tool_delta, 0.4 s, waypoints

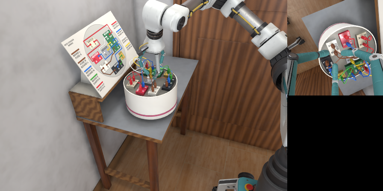R 5 539 847, -6 97 23, -26 -24 94, 33, tips 0 -23 199, 20 11 199, -20 12 200. Base. Camera 1553, -4 61 79, 100 7 0

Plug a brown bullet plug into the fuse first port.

R491491422484499501551t500473500i524514501m476514500 B500500500
